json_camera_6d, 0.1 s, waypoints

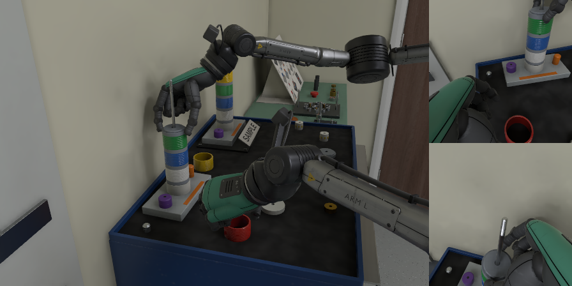R -84 -33 788, -16 98 -6, -93 -13 35, 32, tips 15 14 124, 15 77 125, 6 45 63, -10 43 56, -22 41 51. L 27 124 685, 12 58 80, 98 5 -18, 49, tips 15 -3 125, 15 -90 126, 6 -44 74, -10 -40 66, -21 -39 60. Base. Camera 461, -3 -91 -41
{"right": {"position": [-0.084, -0.033, 0.788], "rotation": [-0.333, -0.117, -0.936, -0.929, -0.130, 0.347], "gripper": 0.032, "thumb": [0.015, 0.014, 0.124], "index": [0.015, 0.077, 0.125], "middle": [0.006, 0.045, 0.063], "ring": [-0.010, 0.043, 0.056], "little": [-0.022, 0.041, 0.051]}, "left": {"position": [0.027, 0.124, 0.685], "rotation": [0.141, -0.812, 0.567, 0.983, 0.048, -0.177], "gripper": 0.049, "thumb": [0.015, -0.003, 0.125], "index": [0.015, -0.090, 0.126], "middle": [0.006, -0.044, 0.074], "ring": [-0.010, -0.040, 0.066], "little": [-0.021, -0.039, 0.060]}, "base": [0.000, 0.000, 0.000]}

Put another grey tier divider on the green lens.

{"right": {"position": [-0.084, -0.035, 0.789], "rotation": [-0.336, -0.117, -0.935, -0.928, -0.132, 0.350], "gripper": 0.039, "thumb": [0.015, 0.009, 0.124], "index": [0.015, 0.083, 0.125], "middle": [0.006, 0.044, 0.066], "ring": [-0.010, 0.042, 0.057], "little": [-0.021, 0.040, 0.053]}, "left": {"position": [0.028, 0.124, 0.685], "rotation": [0.141, -0.812, 0.567, 0.983, 0.048, -0.177], "gripper": 0.050, "thumb": [0.015, -0.003, 0.125], "index": [0.015, -0.091, 0.126], "middle": [0.006, -0.043, 0.074], "ring": [-0.010, -0.040, 0.066], "little": [-0.021, -0.039, 0.059]}, "base": [0.000, 0.000, 0.000]}
